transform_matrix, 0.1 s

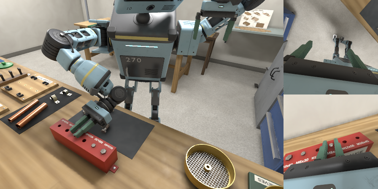R 629 -193 81, 79 -56 -24, -57 -82 3, 21. L 323 287 352, 0 0 -100, 0 -100 0, 110. Base. Camera 968 60 504, -81 -5 -58, -8 100 2
right matrix: 0.215 -0.570 0.793 0.629 -0.114 -0.821 -0.559 -0.193 0.970 0.030 -0.242 0.081; gripper: 0.021
left matrix: 1.000 0.000 0.000 0.323 0.000 -1.000 0.000 0.287 0.000 0.000 -1.000 0.352; gripper: 0.110
base: 0.000 0.000 0.000

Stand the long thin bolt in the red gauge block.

right matrix: 0.214 -0.568 0.794 0.630 -0.115 -0.822 -0.557 -0.192 0.970 0.028 -0.241 0.080; gripper: 0.034
